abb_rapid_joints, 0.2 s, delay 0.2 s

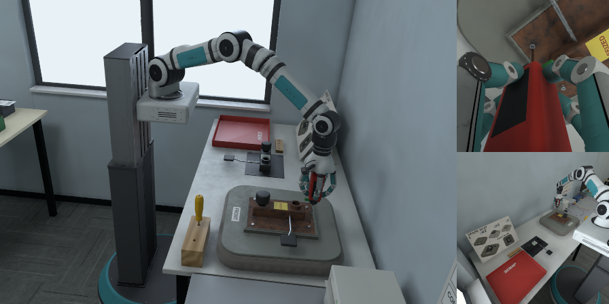R joints 32 59 63 -1 58 -120, 648 -366 233, 0 -2 -100, 2 100 -2, 39, tips 0 -28 146, 26 -7 146, 14 23 145, -14 23 145, -25 -7 146. Torso joints 826. Base. Camera 403 -1528 948, -4 89 -45, 100 8 5
MoveAbsJ [31.8,58.8,62.6,-0.7,57.9,-120.2], vmax, fine, tool0;
g_MoveTo 38.6;
Set_thumb [0.0,-28.3,146.0];
Set_index [25.7,-7.2,145.6];
Set_middle [14.1,22.7,144.9];
Set_ring [-14.4,22.6,145.4];
Set_little [-25.3,-7.3,145.6];
Set_torso [826.4];
Set_base [0.0,0.0,0.0];

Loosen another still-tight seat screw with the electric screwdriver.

MoveAbsJ [31.6,60.9,61.4,-0.9,57.5,-120.0], vmax, fine, tool0;
g_MoveTo 23.8;
Set_thumb [0.0,3.7,126.5];
Set_index [-14.3,4.1,115.7];
Set_middle [-7.0,-10.8,117.0];
Set_ring [7.9,-10.9,116.5];
Set_little [13.8,4.3,116.5];
